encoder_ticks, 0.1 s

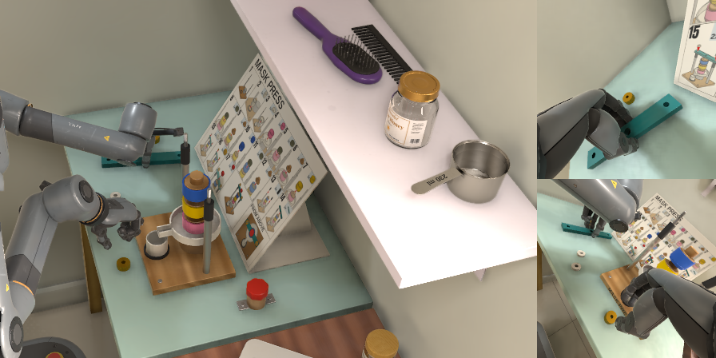R joints -5 43 -68 125 -20 -59 55, 308 -39 82, 0 0 -100, 90 43 0, 29, tips 16 24 123, 26 70 125, 6 69 124, -13 40 67. L joints -4 12 -27 88 -26 -91 110, 436 276 7, 0 0 -100, -14 -99 0, 27, tips 17 -23 124, 25 -67 125, 6 -67 125, -13 -40 67. Torso joints 763. Base. Camera 139 -1202 1350, 29 67 -68, 94 -32 8
1987,2535,1279,3473,1826,1377,2678,29,16,24,123,26,70,125,6,69,124,-13,40,67,2006,2183,1740,3047,1753,1009,3300,27,17,-23,124,25,-67,125,6,-67,125,-13,-40,67,763,0,0,2048

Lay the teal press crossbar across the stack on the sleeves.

1987,2535,1279,3473,1826,1377,2678,29,17,25,123,26,70,125,6,70,124,-13,41,66,2006,2183,1740,3047,1753,1010,3300,12,18,-34,122,24,-60,123,6,-63,123,-13,-41,66,763,0,0,2048
